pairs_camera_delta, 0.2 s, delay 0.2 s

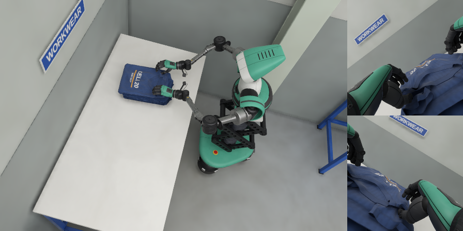R -108 -333 2202, -75 40 53, -66 -41 -63, 32, tips 15 23 125, 21 70 126, 4 70 125, -13 71 122, -28 73 110. L -120 -173 2097, -71 15 69, 66 50 57, 32, tips 15 -23 124, 21 -70 125, 4 -70 125, -12 -71 121, -28 -73 110. Base. Camera 2623, 12 -52 -85

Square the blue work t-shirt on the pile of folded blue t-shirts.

R: position x=-5 y=-2 z=-3 grip=-1 thumb thumb_x=+1 thumb_y=-1 thumb_z=+0 index index_x=+0 index_y=+0 index_z=-1 middle middle_x=+0 middle_y=+0 middle_z=+0 ring ring_x=+0 ring_y=+0 ring_z=+0 little little_x=+0 little_y=+0 little_z=+0 | L: position x=-5 y=-3 z=-3 grip=+1 thumb thumb_x=+0 thumb_y=+0 thumb_z=+0 index index_x=+0 index_y=+0 index_z=+0 middle middle_x=+0 middle_y=-1 middle_z=+0 ring ring_x=+0 ring_y=+0 ring_z=+0 little little_x=+0 little_y=+0 little_z=+0
